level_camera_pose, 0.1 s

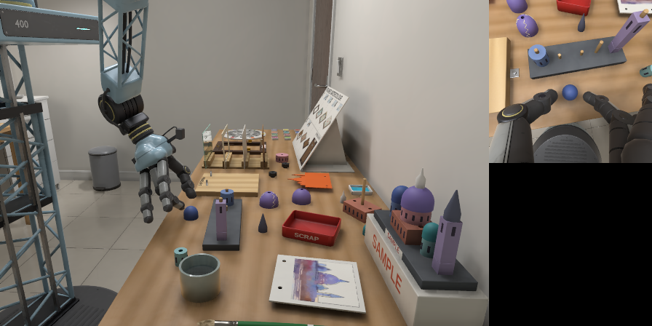R -158 351 846, 54 83 -14, -25 -1 -97, 47, tips 0 -36 176, 30 124 157, 0 34 178, -30 125 157. Base. Camera 410, 0 30 96, 100 1 0
R461588461554583486475499403047t500500500i500500500m500500500r500500500 B500500500

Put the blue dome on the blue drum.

R463594461554583486475500403047
